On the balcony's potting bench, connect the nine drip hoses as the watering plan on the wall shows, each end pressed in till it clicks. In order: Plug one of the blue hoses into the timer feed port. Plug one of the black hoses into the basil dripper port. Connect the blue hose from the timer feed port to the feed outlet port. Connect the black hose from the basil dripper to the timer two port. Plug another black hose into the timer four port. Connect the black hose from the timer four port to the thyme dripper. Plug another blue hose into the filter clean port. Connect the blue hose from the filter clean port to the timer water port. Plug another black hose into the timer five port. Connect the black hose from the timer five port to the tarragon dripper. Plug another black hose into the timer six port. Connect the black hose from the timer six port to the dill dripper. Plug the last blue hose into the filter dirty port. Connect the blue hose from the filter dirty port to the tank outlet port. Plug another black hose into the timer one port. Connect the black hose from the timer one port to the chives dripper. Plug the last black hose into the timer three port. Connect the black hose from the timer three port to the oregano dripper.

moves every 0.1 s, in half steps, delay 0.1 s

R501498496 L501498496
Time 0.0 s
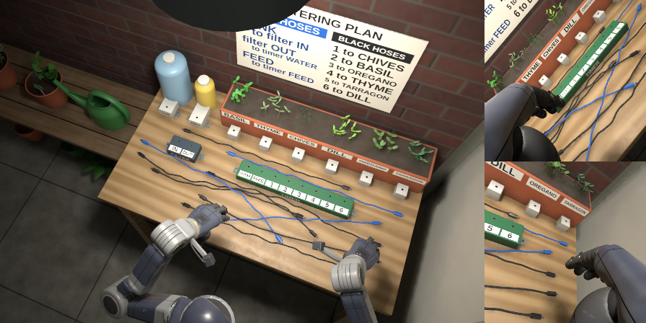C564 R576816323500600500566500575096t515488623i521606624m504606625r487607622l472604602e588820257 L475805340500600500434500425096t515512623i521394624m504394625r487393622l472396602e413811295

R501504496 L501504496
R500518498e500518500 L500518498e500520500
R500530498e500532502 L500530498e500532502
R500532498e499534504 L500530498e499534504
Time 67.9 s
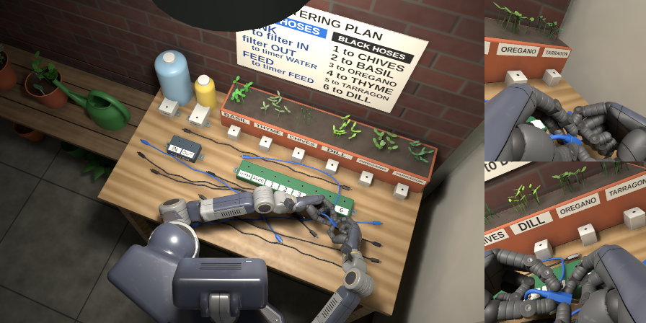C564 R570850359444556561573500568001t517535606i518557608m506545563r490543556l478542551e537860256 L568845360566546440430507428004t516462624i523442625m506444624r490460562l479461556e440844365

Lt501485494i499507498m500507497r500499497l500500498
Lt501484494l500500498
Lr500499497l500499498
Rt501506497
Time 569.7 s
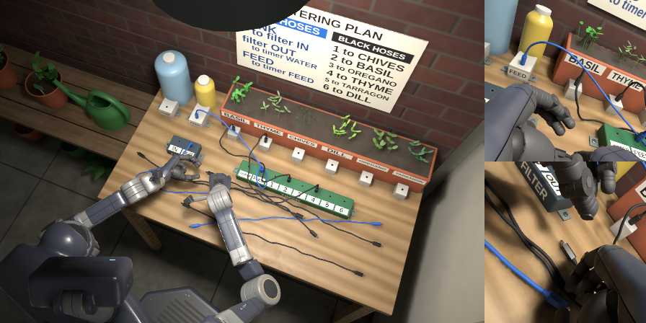C564 R472873397500600500491500600010t517529606i518565608m506543574r490540566l479539560e509832300 L456846406586552500501498400029t515475624i524431625m506432625r490460566l479461560e345844347

R501514496
hold
hold
Rt500503500i500497501
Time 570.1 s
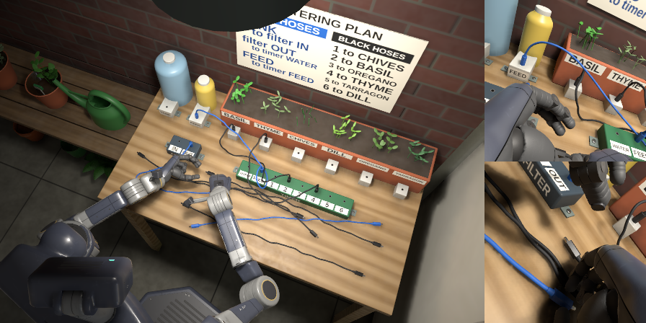C564 R472875397500600501491499600010t517529606i518565607m506543574r490540566l479539560e508833299 L456846406586552500501498400029t515475624i524431625m506432625r490460566l479461560e345844347

Rt500504500i500496501
Rt500504500i499501501
Rt500503500i500502501
hold
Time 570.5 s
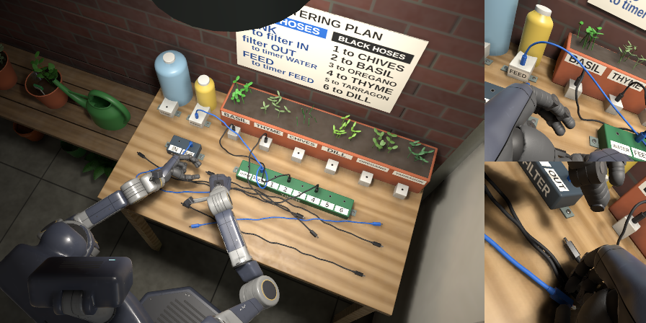C564 R472875397500600501491498600006t517533606i518564607m506543574r490540566l479539560e508833299 L456846406586552500501498400029t515475624i524431625m506432625r490460566l479461560e345844347

Rt500502500
Rt500498500i500500501
Rt500500499i500497500m500500497r500500498l500500498
Rt500501499r500500497l501500497
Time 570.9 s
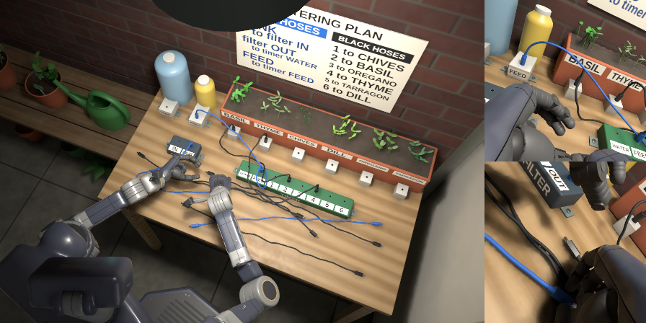C564 R472875397500600501491498600006t517533606i518565606m506544574r490540566l479539560e508833299 L456846406586552500501498400029t515475624i524431625m506432625r490460566l479461560e345844347

Ri500497500m500500497r500500497
Rt500501501i499502502m500500502r500500502l500500502
Rt500502501
hold
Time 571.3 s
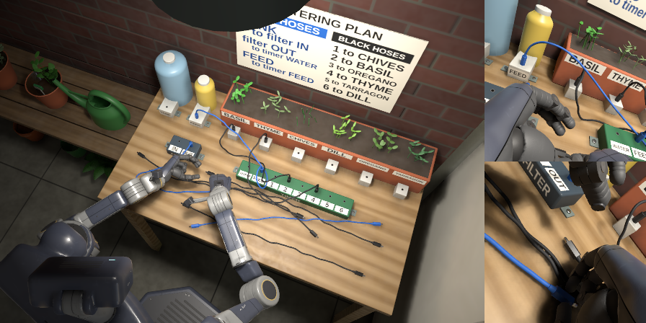C564 R472875397500600501491499600004t517535606i518564606m506543573r490540565l479539559e508833299 L456846406586552500501498400029t515475624i524431625m506432625r490460566l479461560e345844347

Rt500502500i500501501
R501508496i500501501
hold
Rt500497499
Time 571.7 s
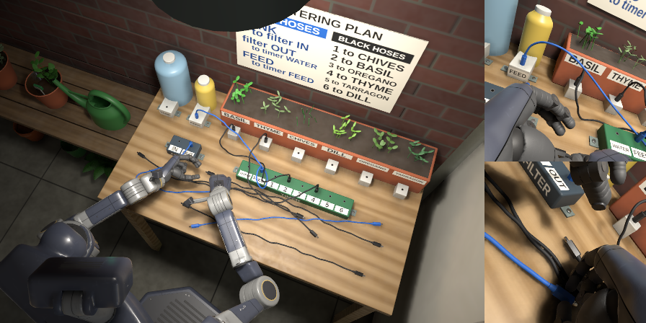C564 R472875397500600501491499600003t517537606i518565606m506544574r490540566l479539560e508833299 L456846406586552500501498400029t515475624i524431625m506432625r490460566l479461560e345844347

Rt500499499i500499501m500500498r500500498l500500498
Rt501500499i500498501m500500497r500500497l501500497
Ri500498500m500500497
Rm500500497r500500497l501501497
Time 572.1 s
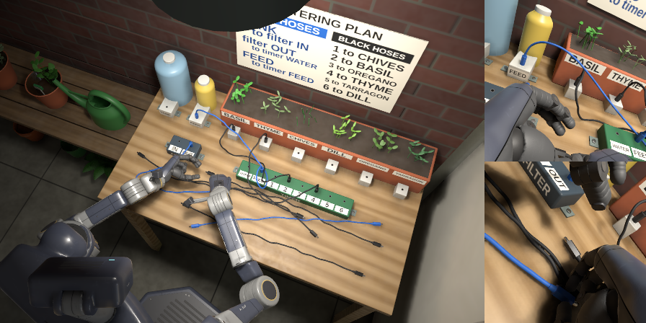C564 R472875397500600501491499600003t518536605i518564606m506544572r490540564l479539558e508833299 L456846406586552500501498400029t515475624i524431625m506432625r490460566l479461560e345844347

Rt500501500m500500497r500500497
Rm500500497r500500497l500500498
Rm500500497r500500497l500500498
Rm500500497l500500498
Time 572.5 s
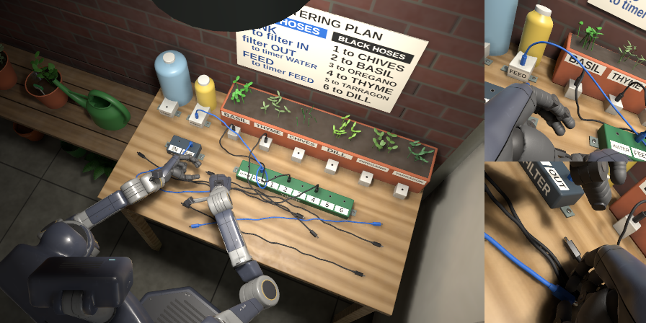C564 R472875397500600501491499600002t518537605i518564605m506544568r490540561l479540555e508833299 L456846406586552500501498400029t515475624i524431625m506432625r490460566l479461560e345844347

Rr500501498l500501498
Rm500501498
Rr499501499l500501499
Rr499501499
hold
Rr500501499
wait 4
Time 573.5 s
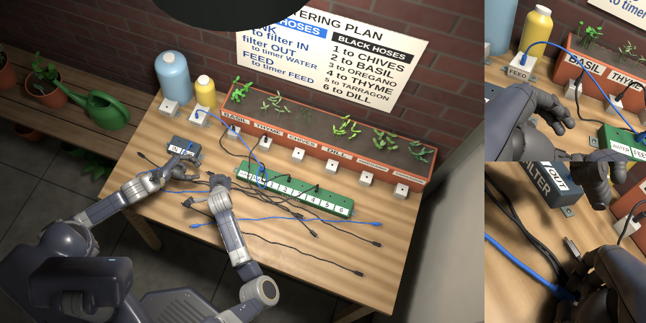C564 R472875397500600501491499600003t518537605i518564605m506545565r490542557l478541552e508833299 L456846406586552500501498400029t515475624i524431625m506432625r490460566l479461560e345844347

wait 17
R499504492
R495494481
R491484468496498499500
R487490464t500500501i500499502m500499510r500498509l500498508
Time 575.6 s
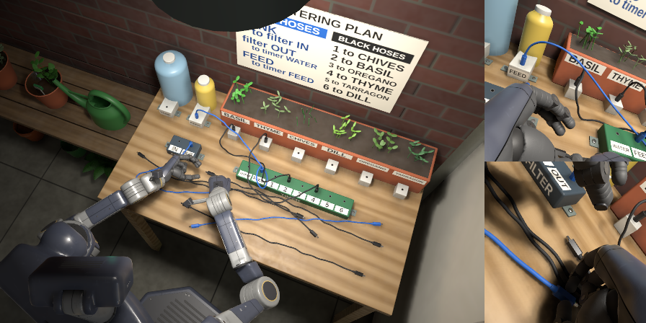C564 R471875395500600500491500600002t518537605i518563606m506545565r490542557l478541552e508833299 L456846406586552500501498400029t515475624i524431625m506432625r490460566l479461560e345844347

R489504466498500500500t499501501i500497502e505508483
R491516478e502506488
R498518490
R501514496t500499499i500499499l501500499
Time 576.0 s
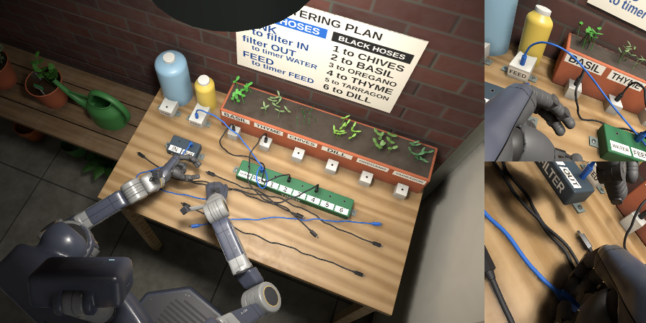C564 R469876389500600499490501600001t517537606i518562608m506543574r490540566l478539560e509835295 L456846406586552500501498400029t515475624i524431625m506432625r490460566l479461560e345844347

Rt501501498i501497498m500500497r500500497l501500497
Rt501502498
Ri500497500m500500497r500500497l501500497
Rt500502500i500498501m500500498
Rt500501500i500499500m500500501r500500501l500500501
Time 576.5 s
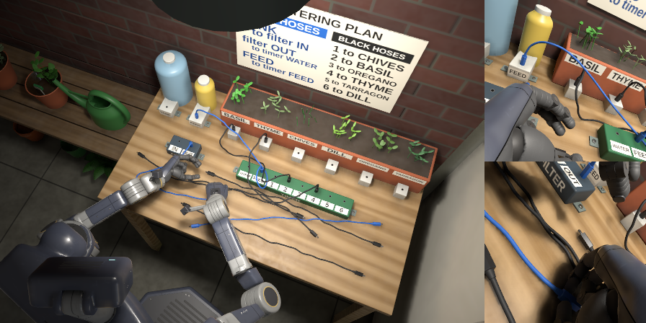C564 R469876389500600500490500600002t518536605i518561606m506544571r490540563l479539556e509835295 L456846406586552500501498400029t515475624i524431625m506432625r490460566l479461560e345844347

Rt500499500i500501500
hold
hold
hold
Rt500500501i500501502m500500502r500500501l500500501
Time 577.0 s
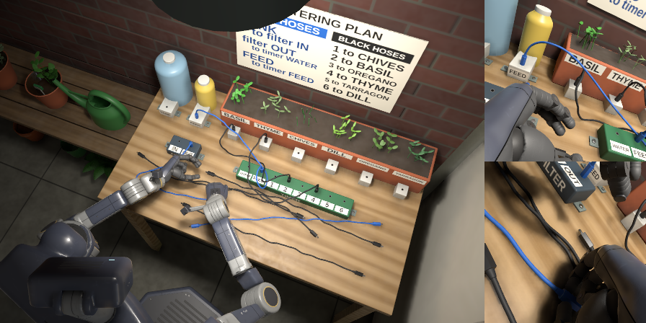C564 R469876389500600500490500600002t518535605i518562605m506544572r490540564l479539558e509836295 L456846406586552500501498400029t515475624i524431625m506432625r490460566l479461560e345844347

Rt500502500i500499501m500500499r500501499l500501499
Rm500500497r500500497l501500497
Rr500500497l501501497
Rm500500497r500500497
Rm500500497r500500497l500501498
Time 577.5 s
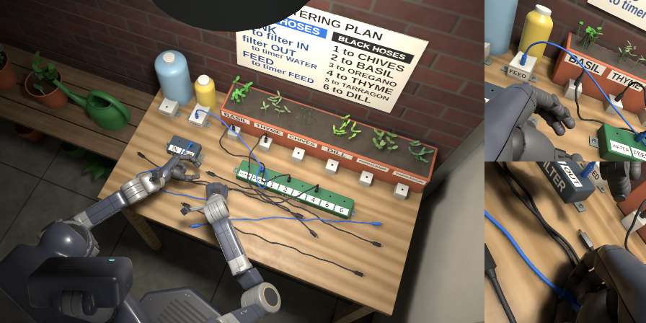C564 R469876389500600500490500600002t518536605i518562605m507544570r490540562l479539556e509836295 L456846406586552500501498400029t515475624i524431625m506432625r490460566l479461560e345844347

Rm500500497l500500498
R500496498498500502500t500504499i500497500m500500497r500501498l500500498 L503500496
R502480500499500506500t500505498i500496499m500500497r500501498l500501498 L507502493e506504503
R505466505500500516500i501495499 L511502492e510506502
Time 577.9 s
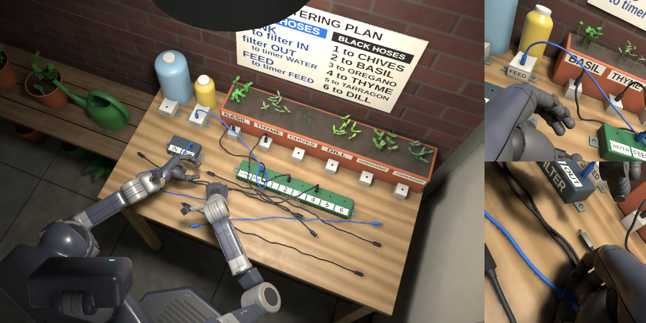C564 R469876389499600499490501600002t518536605i518562606m507544567r490540559l479540553e509835295 L456846406586552500501498400029t515475624i524431625m506432625r490460566l479461560e345844347

R508462511498502528500t501505498m500501498r500501498 L512502490e512508498
R508468513497502534500m500501498l500501499 L510504489500498500500e513508496
R508474513499502536500i501495498 L512504490
R508480513499502534500r499501499 L511502492
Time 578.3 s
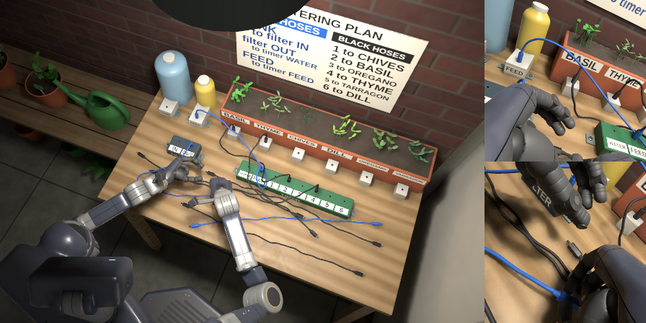C564 R470869392481598497491501600000t518537605i519561607m507544564r490542557l478541552e511834295 L459847405586552501502498400029t515475624i524431625m506432625r490460566l479461560e347846346

R508486513499502532500 L509504491
R508490513499502532500 L509504491
R506494511499502530500 L512504490
R506494511499502530500 L509502491
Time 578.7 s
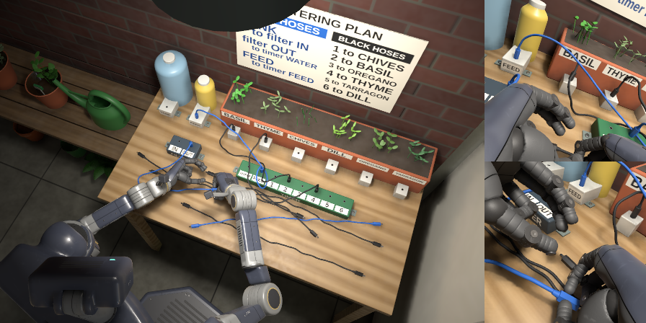C564 R471866395457590496492501600000t518537605i519560607m507545563r490543556l478542551e510834296 L461848403586552501502498400029t515475624i524431625m506432625r490460566l479461560e350847346

R506494511499502530500 L509502491
R504496511499502530500 L511504492
R504496511497502530500 L512504490
R507496509498502528500 L509504491
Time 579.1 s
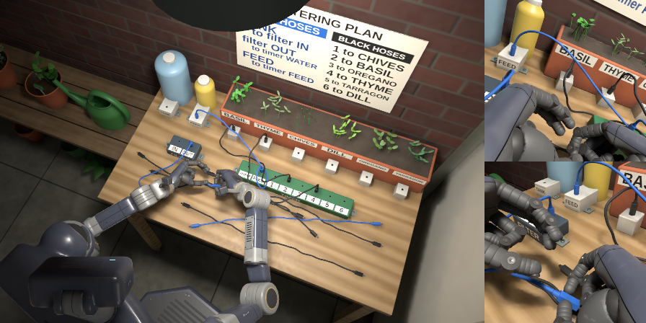C564 R471864398437577496494500600000t518537605i519560607m507545563r490543556l478542551e508835297 L464849402586552501502498400029t515475624i524431625m506432625r490460566l479461560e353849345

R505496509500502524500 L509504491
R501496504500500516500 L507502493
R500498500 L503500494
hold
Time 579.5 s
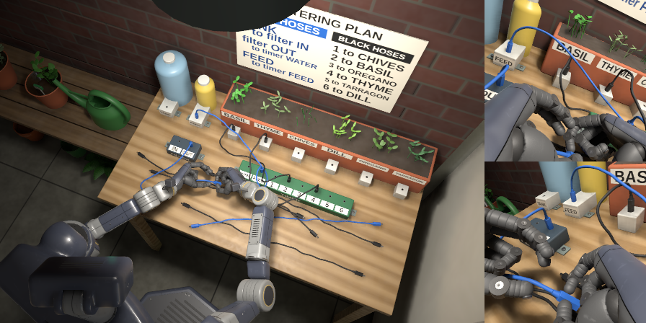C564 R471863400424565495494500600000t518537605i519560607m507545563r490543556l478542551e506835299 L466850401586552501502498400029t515475624i524431625m506432625r490460566l479461560e355850344

hold
hold
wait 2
Rt500505498i500494497
hold
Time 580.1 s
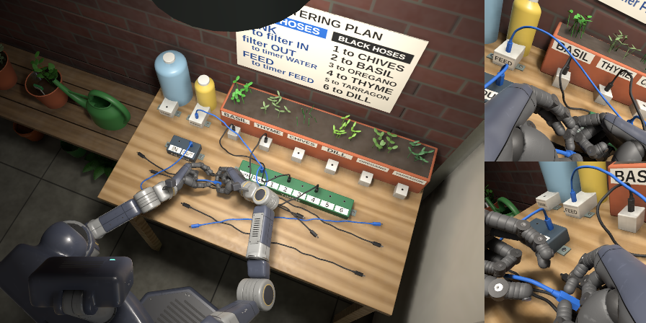C564 R472863401424565495494501600000t518537605i519560607m507545563r490543556l478542551e506835300 L466850401586552501502498400029t515475624i524431625m506432625r490460566l479461560e355850344

hold
hold
hold
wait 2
L502506498499502496500t500496500i500503500m500504500
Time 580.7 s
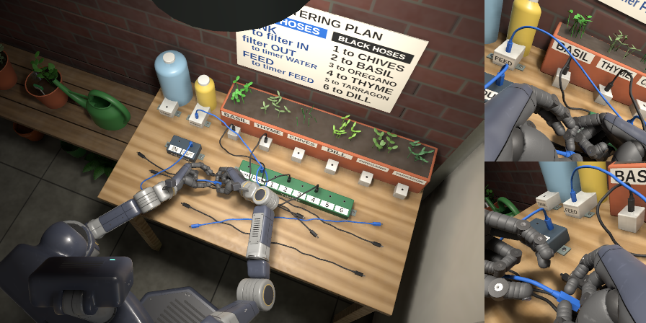C564 R472863401424565495494501600000t518537606i518560607m507545563r490543556l478542551e506835300 L466850401586552501502498400029t515475624i524431625m506432625r490460566l479461560e355850344

L504516499500504490500
L504520499498504490500i500503500
L502518498498504490500t500496499i500501500
L504518499498504490500t500499500i500501500
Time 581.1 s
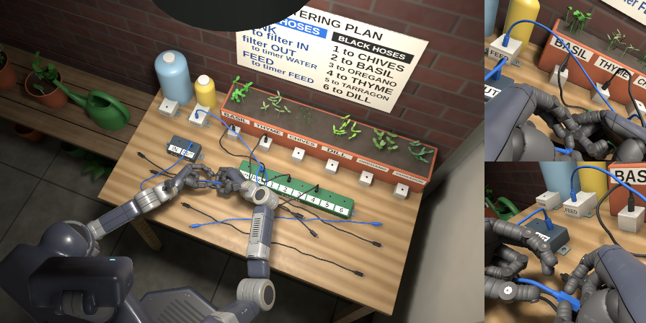C564 R472863400424565495494501600000t518537606i518560607m507545563r490543556l478542551e506835300 L467852401588547498500497400022t515472624i524434625m506435625r490460566l479461560e353850342

L504518499498504490500t500497499m500502499
L504518499498504490500t501493498i500503499m500504498r500500498l500499498
L505518497498504490500t500501500i500500501m500499500r500499500l501500500
L504518499500504490500i500500501m500498501r500500501l500500501
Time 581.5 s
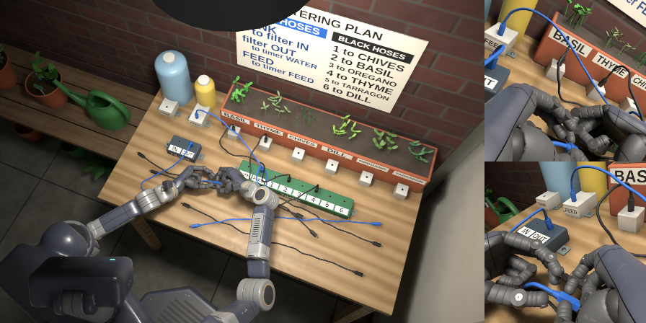C564 R472863401424565495494501600000t518537606i518560607m507545563r490543556l478542551e506835300 L468857401592538494496495400014t515466623i524436624m506438624r490460565l479461559e351850341

L504516499499504492500
L502510498499502496500
R498498498
hold
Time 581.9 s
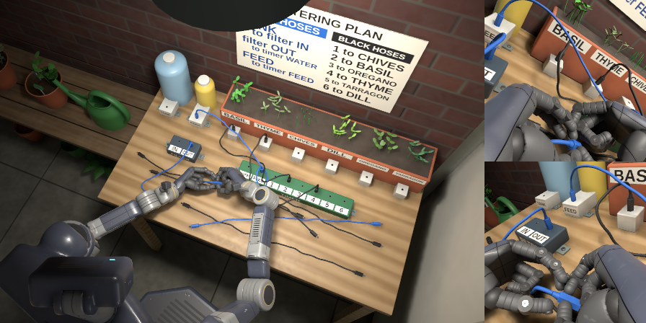C564 R472863401424565495494501600000t517537606i518560607m507545563r490543556l478542551e506835300 L469859401594534492493495400020t515470624i524436626m506436625r490460566l478461560e350849341

hold
L503502496
L503506494i500500499
L503506494r500499501
hold
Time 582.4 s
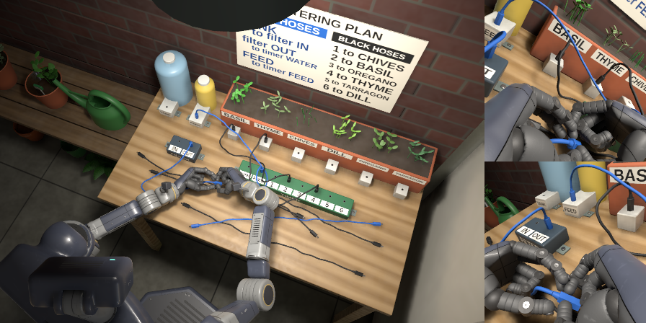C564 R472864400424565495494501600000t517537606i518560607m507545563r490543556l478542551e506835300 L469860401594534492494494400020t515471624i524435625m506436625r490460566l478461560e351849341

hold
L503504496
L503506496
Rt501505498 L503506496
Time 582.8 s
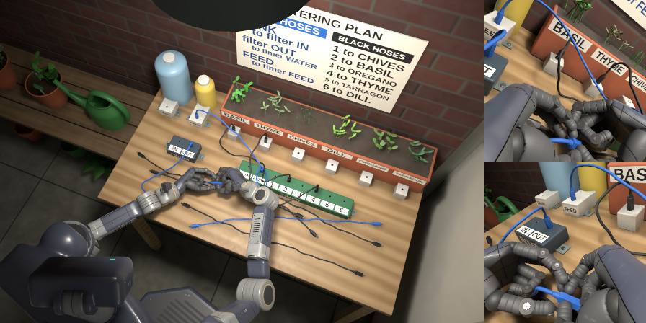C564 R472864400424565495494501600000t517537606i518560607m507545563r490543556l478542551e506835300 L469860401594533492494495400020t515471624i524435625m506435625r490459567l478461560e351850341

Li499500501
hold
Ri501494496 Li499499501r500501500
Lt500497500i499503500m500504500
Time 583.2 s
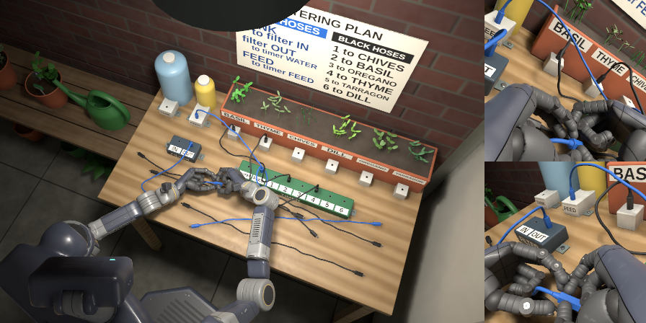C564 R472864400424565495494501600000t517537606i518560607m507545563r490543556l478542551e506835300 L469860401594533492494495400020t515471624i524436625m506435625r490459567l478461560e351850340

Lt500496500i500505500
Li500505500m500505500
Lt500497500i500506500m500505500
Lt500497500i499507499m500505500
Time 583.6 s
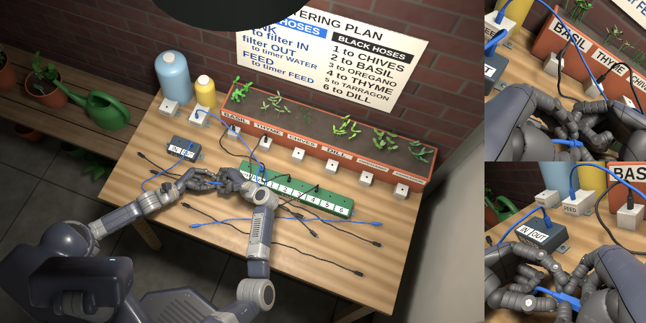C564 R472864400424565495494501600000t517537606i518560607m507545563r490543556l478542551e506835300 L469860401594533492494495400013t515467624i525438626m506440625r490460566l478461560e351850340

Lt500497500i499507499m500505500
Lt500497500i499508499m500505500
Lt500501500m500505500
L503502494500502500500i499507499m500501500
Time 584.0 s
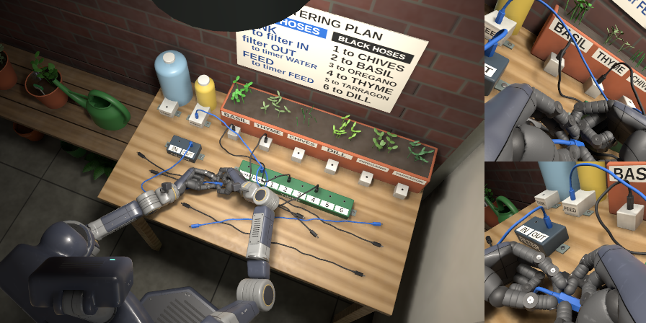C564 R472864400424565495494501600001t517537607i518560607m507545563r490543556l478542551e506835300 L469861401594533492494495400005t515465624i525445626m506446626r490460566l478461560e351850340

Li499507499
L505502493i499507499
Lt500499500i499504499m500502499
Lt500494499i498502499m500504499r500499498l501500498
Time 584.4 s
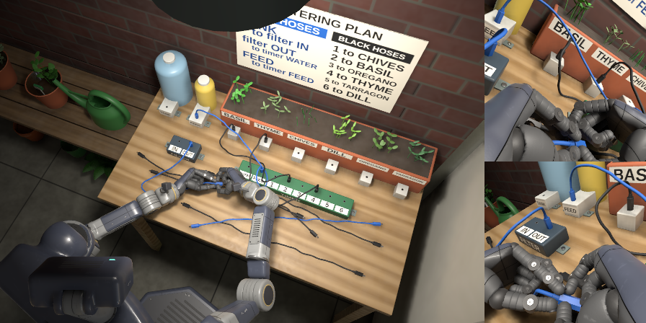C564 R472864400424565495494501600001t517536607i518560606m507545563r490543556l478542551e506835300 L469861401594533492493495400003t515466624i525450626m506446626r490460566l478461560e351849341

Lt500492498i498502499m500506498r500500497l501500497
Rt503507496i501496498 Lr500500497
Li500499500r500500497l500500497
Lr500500497
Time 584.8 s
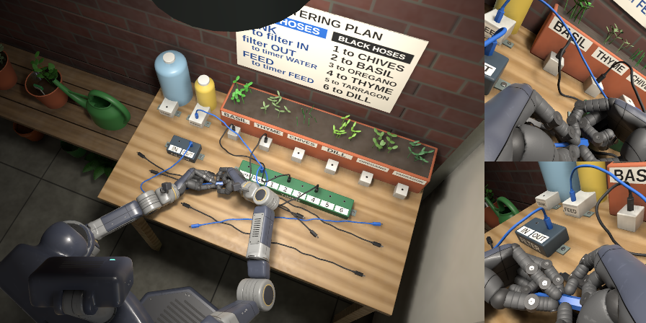C564 R472864400424565495494501600001t516536607i518559606m507545563r490543556l478542551e506835300 L469861401594533492493494400000t515464624i522454624m507446626r490460563l479461557e351849341

Lr500500497l500500498
Lr500499497l500499498
Li501499500
Lt500496499i501494501m499502498r500500501l501500500
Lt500502500i503486503m500495499r500500504l501501503
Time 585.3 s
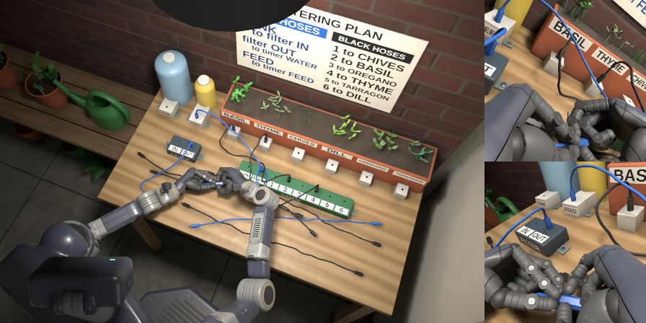C564 R472864400424565495494501600001t516536607i519559606m507545563r490543556l478542551e506835300 L469861401594533492493494400000t515464624i522455624m507446626r490459559l478460554e351849341

Lt500505500i501487501m500491499l501502503
Lt500507501i502482501m500491500r500500502l500502503
Li501483499r500500502l500500502
Li501482499m500498500r500500502l500500502
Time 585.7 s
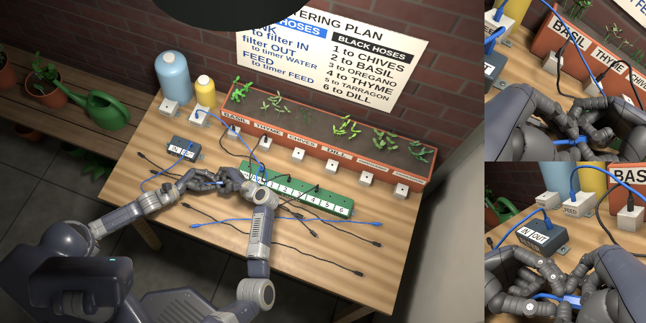C564 R472863401424565495494501600001t518537606i518561607m507545563r490543556l478542551e506834300 L469861400594533491493494400015t515470625i523444623m506436626r491460563l479462558e351850341

L500500500t500501500i501484501l500499502
Li501485502r500500502l500499502
Li501486504l500499501
hold
